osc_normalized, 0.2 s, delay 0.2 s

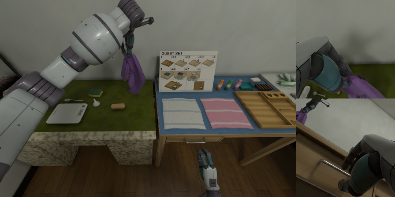R 465 -312 656, 97 1 -24, 24 0 97, 26, tips 21 35 153, 30 81 154, 5 81 154. L 893 118 1082, 5 3 -100, -84 -55 -6, 0, tips 18 -45 153, 30 -62 155, 6 -65 156. Base. Head 0 46. Camera 217 0 1393, 70 0 -72, 0 -100 0

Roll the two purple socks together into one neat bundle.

[0.000, 0.000, 0.000, 0.000, 0.000, 0.000, 0.56, 0.000, 0.000, 0.000, 0.000, 0.000, 0.000, 0.000, 0.000, 0.000, -0.141, -0.034, -0.140, 0.007, -0.010, -0.013, 1.00, 0.000, 0.000, 0.000, 0.000, 0.000, 0.000, 0.000, 0.000, 0.000, 0.000, 0.000, 0.000, 0.000, 0.000]
